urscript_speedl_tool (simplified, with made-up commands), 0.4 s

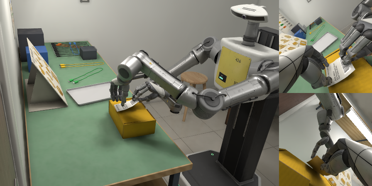R 24 593 1125, -84 50 -21, -47 -87 -18, 0, tips 17 43 134, 25 57 135, 7 55 135, -11 50 131. L -45 588 1092, 1 100 0, 44 -1 -90, 32, tips 15 -27 134, 25 -74 135, 7 -75 135, -11 -76 131. Base. Camera 1510, 3 44 90, 100 -7 0

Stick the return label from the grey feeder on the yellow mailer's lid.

right: speedl(in_tool([0.002, -0.021, 0.005, 0.00, 0.00, 0.00]), a=5)
right: rq_move(255)
right: set_thumb([0.000, 0.000, 0.000])
right: set_index([0.000, 0.000, 0.000])
right: set_middle([0.000, 0.000, 0.000])
right: set_ring([0.000, 0.000, 0.000])
left: speedl(in_tool([0.002, -0.006, 0.056, 0.00, 0.00, 0.00]), a=5)
left: rq_move(177)
left: set_thumb([0.000, 0.000, 0.000])
left: set_index([0.000, 0.000, 0.000])
left: set_middle([0.000, 0.000, 0.000])
left: set_ring([0.000, 0.000, 0.000])
set_base([0.000, 0.000, 0.000])
